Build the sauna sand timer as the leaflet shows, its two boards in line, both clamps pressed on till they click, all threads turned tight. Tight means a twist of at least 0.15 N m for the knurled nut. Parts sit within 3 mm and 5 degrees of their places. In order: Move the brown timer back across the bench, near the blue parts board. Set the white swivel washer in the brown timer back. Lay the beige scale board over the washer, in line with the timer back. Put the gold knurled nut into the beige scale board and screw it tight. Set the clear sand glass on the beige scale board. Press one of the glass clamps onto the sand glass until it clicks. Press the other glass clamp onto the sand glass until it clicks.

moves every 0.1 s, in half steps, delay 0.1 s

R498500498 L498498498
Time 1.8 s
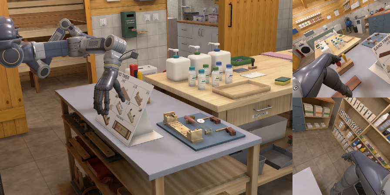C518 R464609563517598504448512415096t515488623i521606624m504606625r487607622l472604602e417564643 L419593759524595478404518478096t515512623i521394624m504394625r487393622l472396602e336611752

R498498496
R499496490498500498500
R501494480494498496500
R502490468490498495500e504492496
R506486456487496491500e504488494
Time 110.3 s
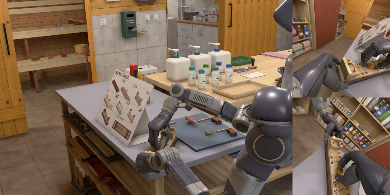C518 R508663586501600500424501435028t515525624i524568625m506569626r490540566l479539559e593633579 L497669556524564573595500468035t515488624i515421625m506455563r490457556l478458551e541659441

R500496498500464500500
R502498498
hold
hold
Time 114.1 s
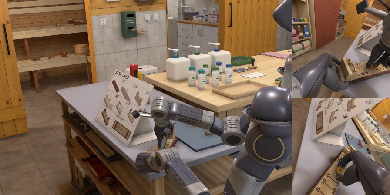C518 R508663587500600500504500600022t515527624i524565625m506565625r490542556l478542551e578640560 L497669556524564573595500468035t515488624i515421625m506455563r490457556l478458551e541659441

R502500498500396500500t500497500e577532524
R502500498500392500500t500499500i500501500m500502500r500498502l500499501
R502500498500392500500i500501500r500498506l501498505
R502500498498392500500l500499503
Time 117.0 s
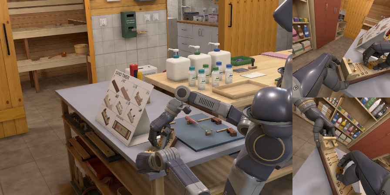C518 R508663587500600500402500478018t515529624i524562625m506563625r490540561l479540555e601641575 L497669556524564573595500468035t515488624i515421625m506455563r490457556l478458551e541659441

R500498498500606500500t502519494l500500498
R500500498500606500500m499490496r500501498l500500498
R500498500502608500500r499501498l500501498
R502498500502608498500e439484483
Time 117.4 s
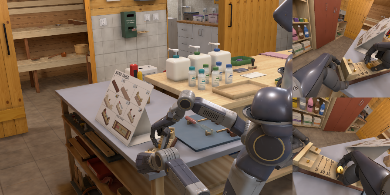C518 R508663586500600499417500555017t514530624i523562625m507564625r490541558l479540553e600647567 L497669556524564573595500468035t515488624i515421625m506455563r490457556l478458551e541659441

R502498500500608498500
R502498500500608500500t503515496i499493498m500491497r500501499l500501499
R502498500502604500500t503513496i499494498m500493497
R502498498502586500500r500502499
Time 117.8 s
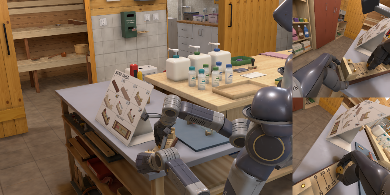C518 R508664587499600499484501599018t514530624i524562625m506563625r490542556l478541551e585643562 L497669556524564573595500468035t515488624i515421625m506455563r490457556l478458551e541659441

R500498498500564500500
R502498498500534500500
R502498498500510500500
hold
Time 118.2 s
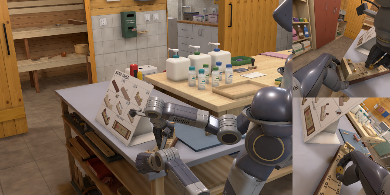C518 R508664587500600500533500595018t515530624i524562625m506564625r490543555l478542551e574637558 L497669556524564573595500468035t515488624i515421625m506455563r490457556l478458551e541659441

hold
Rt501506499i500497499m500496499
R500498500500494500500t500499500i500499500m500499500
R500498500500472500500t500498500i500502500m500502500e521508515
R502498498500448500500t500498500i500503500m500503500
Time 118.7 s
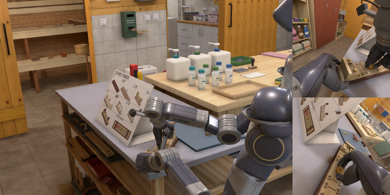C518 R508663587500600500531500595019t515528624i524563625m506564625r490543555l478542551e574637558 L497669556524564573595500468035t515488624i515421625m506455563r490457556l478458551e541659441

R502498500500422500500t500498500i500503500m500504500
R502500500500402500500
R502500498500394500500i500502500r500499502l500499501e580532526
R502500498500394500500i500502500r500498506l501498505
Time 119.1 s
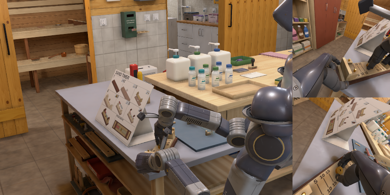C518 R508663587500600500476500597025t515526624i524566625m506568625r490543555l478542551e586644563 L497669556524564573595500468035t515488624i515421625m506455563r490457556l478458551e542659441

R502500500498394500500r500498504l500498504
R502498500498392500500r500497504l501499506
R502498500500392502500r500498504
R502498500500392502500l501499504e518474541
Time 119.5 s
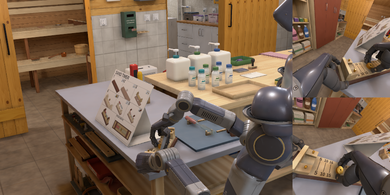C518 R508664586501600500413501549027t515526624i524568625m506568625r490541561l478540555e600647568 L497669556524564573595500468035t515488624i515421625m506455563r490457556l478458551e541659441

R502498500498392500500l500500502
R502498500498394500500r500500502
R500498500498394500500l500500501
R500498500498396500500r500501501
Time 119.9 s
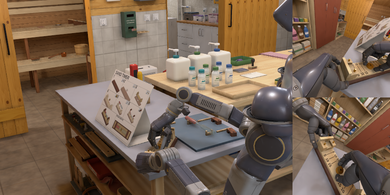C518 R508664586501600500405501469027t515525624i524568625m506568625r490539564l478539559e600639576 L497669556524564573595500468035t515488624i515421625m506455563r490457556l478458551e541659441

R500496498500412502500r500501501
R502496496500434502500
R502498498500464500500
hold
